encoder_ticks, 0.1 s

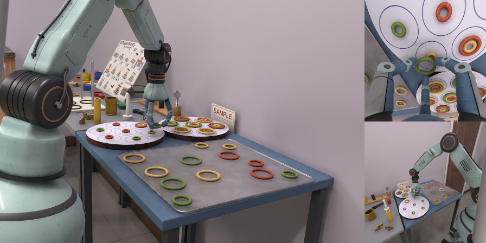R joints -24 26 100 -5 47 -7, 443 202 62, 0 0 -100, 83 56 0, 44, tips 0 -29 146, 26 15 147, -26 16 146. Torso joints 255. Base. Camera -294 -832 419, 62 74 -26, 78 -63 5
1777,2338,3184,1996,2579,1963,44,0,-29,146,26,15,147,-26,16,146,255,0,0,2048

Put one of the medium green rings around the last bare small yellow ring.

1759,2353,3175,1994,2574,1982,29,0,-26,145,22,12,145,-23,14,146,255,0,0,2048
